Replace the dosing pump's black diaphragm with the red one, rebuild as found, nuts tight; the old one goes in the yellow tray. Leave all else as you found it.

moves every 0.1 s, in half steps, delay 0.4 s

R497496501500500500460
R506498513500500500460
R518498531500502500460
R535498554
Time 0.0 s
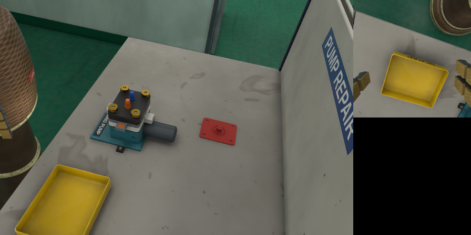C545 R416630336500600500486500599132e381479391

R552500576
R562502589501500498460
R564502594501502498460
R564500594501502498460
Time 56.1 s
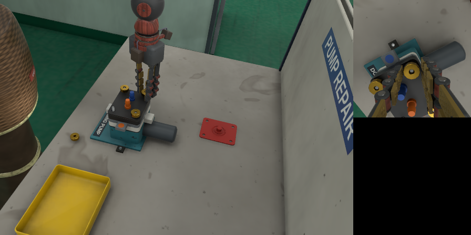C545 R488647423500600500563500422031e423496433

hold
hold
R498498499500500500500
hold
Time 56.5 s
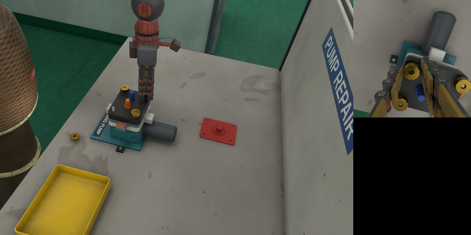C545 R488647423500600500506500400028e423496433

hold
R498496499500454500500
R498496499500406500500
R498496499500386500500
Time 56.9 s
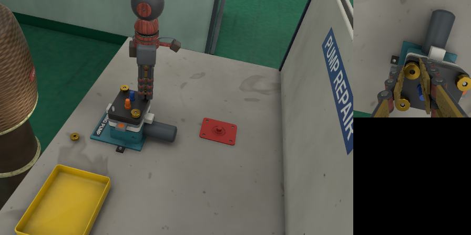C545 R488647424500600500506500400025e423496433

R498496499500386500500
R498496499500384500500
R498496499500384500500
R498496499501384498500
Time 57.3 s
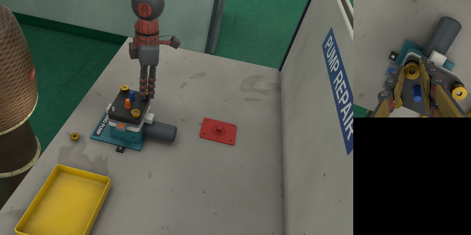C545 R488647423500600500537500407025e423496433

R498496499501384498500
R498496499500384500500
R498496499500384500500
R498496499500384500500
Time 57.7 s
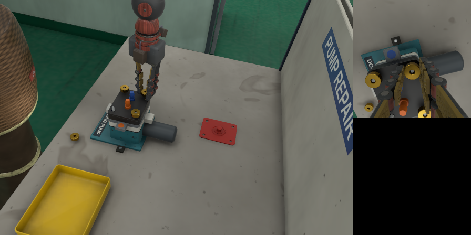C545 R488647423500600500594500465025e423496433

R498496499500384500500
R496496499500384500500
R496496499501386498500
R496496499501384498500
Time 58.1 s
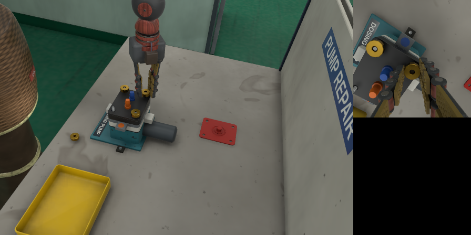C545 R488647423500600500583500555025e423496433

R496494499500384500500
R496494499500384500500
R496494499500384500500
R496494499500384500500
